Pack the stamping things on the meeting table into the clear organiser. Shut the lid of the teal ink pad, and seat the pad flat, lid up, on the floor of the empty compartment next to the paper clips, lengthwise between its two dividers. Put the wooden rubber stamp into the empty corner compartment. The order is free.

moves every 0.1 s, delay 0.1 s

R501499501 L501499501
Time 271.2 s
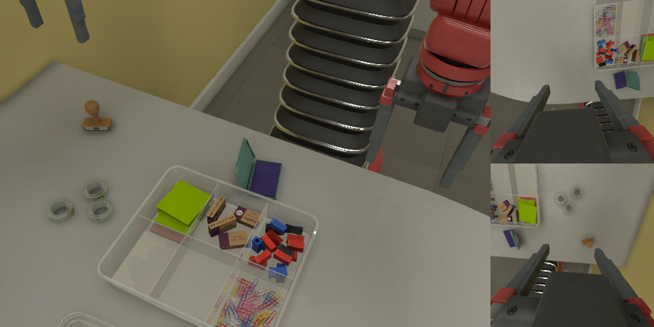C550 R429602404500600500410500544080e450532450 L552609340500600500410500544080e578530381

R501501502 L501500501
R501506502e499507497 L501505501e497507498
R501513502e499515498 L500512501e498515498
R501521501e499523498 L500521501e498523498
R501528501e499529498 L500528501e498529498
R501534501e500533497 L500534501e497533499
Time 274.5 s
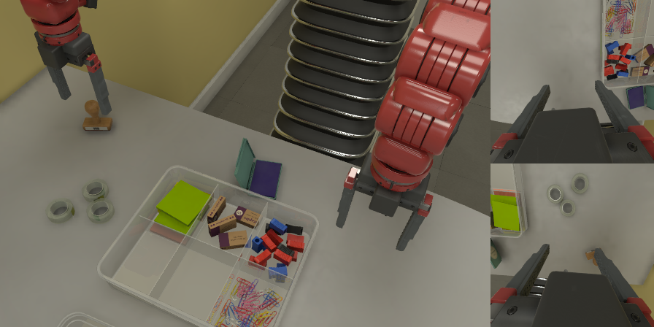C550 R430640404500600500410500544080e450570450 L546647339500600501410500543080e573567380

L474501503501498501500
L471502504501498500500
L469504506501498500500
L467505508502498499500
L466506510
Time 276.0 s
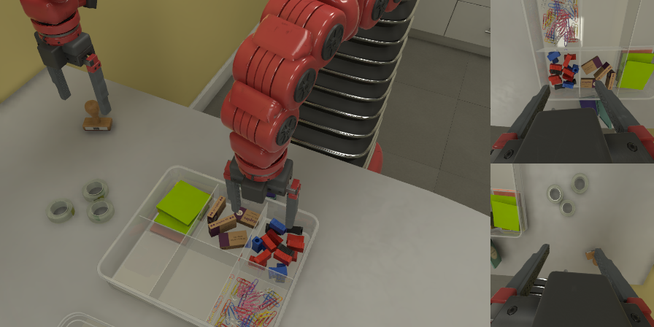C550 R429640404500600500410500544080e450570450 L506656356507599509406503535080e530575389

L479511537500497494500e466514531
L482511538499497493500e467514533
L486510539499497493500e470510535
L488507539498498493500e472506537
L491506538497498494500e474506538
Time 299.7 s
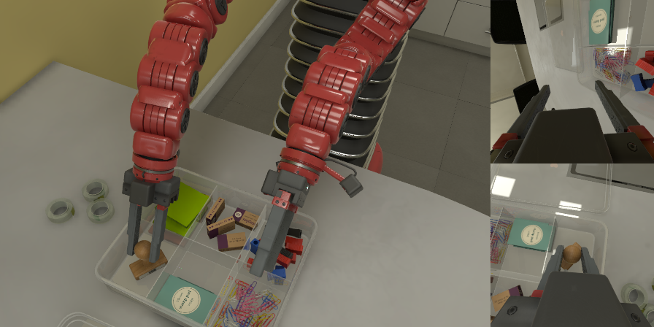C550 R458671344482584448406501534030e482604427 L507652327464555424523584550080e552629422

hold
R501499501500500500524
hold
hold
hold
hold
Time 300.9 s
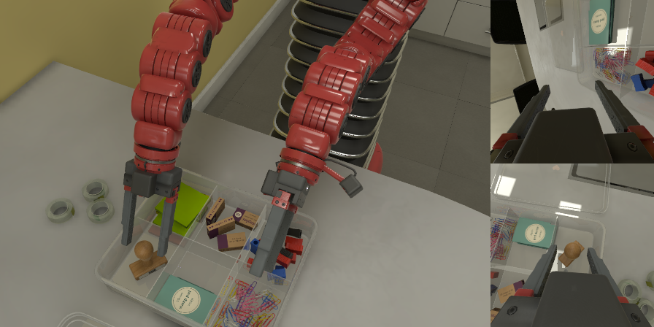C550 R460661348482584448405500532054e486604431 L507652326464555424523584550080e552629422

R507438522e526483505
R505442520501501500500e525484498
R505454516e521488496
R505466511e514492493
hold
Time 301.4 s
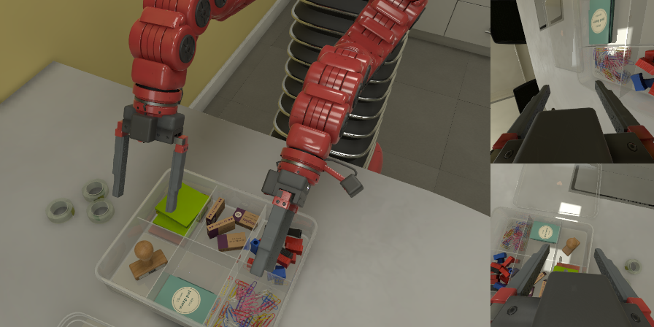C550 R462643354482584448406500533080e496599432 L507652327464555424523584550080e552629422

R501489503
hold
R501498501500500500500
hold
hold
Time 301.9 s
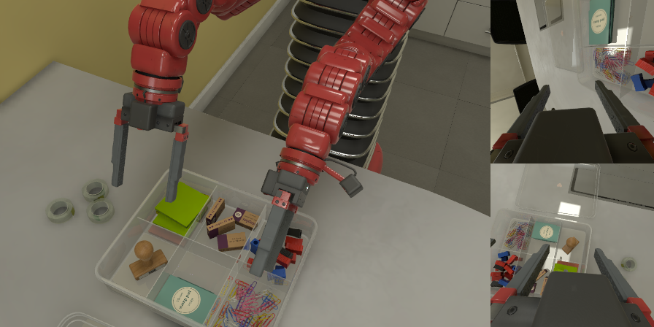C550 R462641355482584449406500533080e497599432 L507652326464555424523584550080e552629422

hold
hold
hold
hold
hold
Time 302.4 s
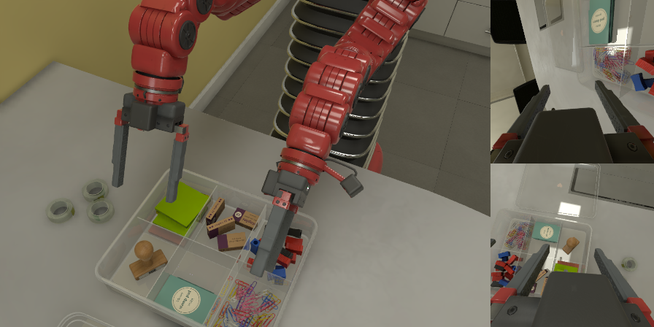C550 R462641355482584449406500533080e497599432 L507652326464555424523584550080e552629422

hold
hold
hold
hold
hold
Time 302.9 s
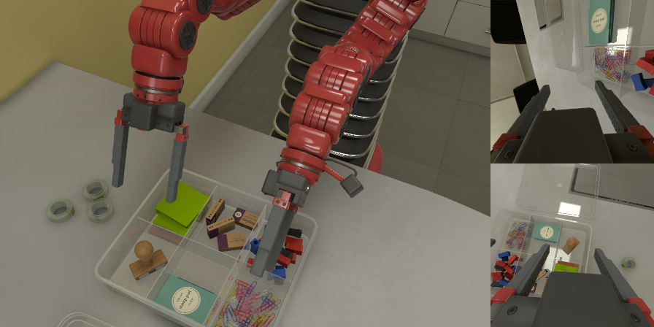C550 R462641355482584449406500533080e497599432 L507652326464555424523584550080e552629422

done
